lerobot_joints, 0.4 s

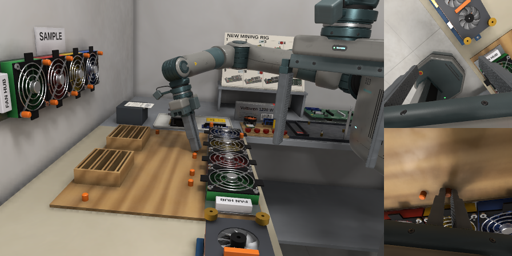R joints 95 33 -100 90 -66 88 -106, 582 -157 27, -32 12 -94, -34 -94 0, 13. L joints 137 66 -105 135 -57 97 -51, 369 318 225, 0 0 -100, 87 -49 0, 128. Torso joints 548. Base. Camera 555 778 385, 4 -95 -30, -100 -7 6
{"right_j1.pos": 95.5, "right_j2.pos": 33.1, "right_j3.pos": -100.4, "right_j4.pos": 89.6, "right_j5.pos": -66.3, "right_j6.pos": 87.5, "right_j7.pos": -106.0, "right_grip.pos": 10, "left_j1.pos": 137.1, "left_j2.pos": 65.5, "left_j3.pos": -105.2, "left_j4.pos": 134.5, "left_j5.pos": -57.2, "left_j6.pos": 96.6, "left_j7.pos": -51.2, "left_grip.pos": 100, "t1.pos": 547.7, "forward.pos": 0.0, "left.pos": 0.0, "turn_left.pos": 0.0}

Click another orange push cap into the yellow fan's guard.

{"right_j1.pos": 98.6, "right_j2.pos": 32.4, "right_j3.pos": -99.5, "right_j4.pos": 86.2, "right_j5.pos": -63.6, "right_j6.pos": 91.4, "right_j7.pos": -107.8, "right_grip.pos": 0, "left_j1.pos": 137.0, "left_j2.pos": 65.6, "left_j3.pos": -105.3, "left_j4.pos": 134.6, "left_j5.pos": -57.3, "left_j6.pos": 96.6, "left_j7.pos": -51.2, "left_grip.pos": 100, "t1.pos": 548.6, "forward.pos": 0.0, "left.pos": 0.2, "turn_left.pos": 0.0}
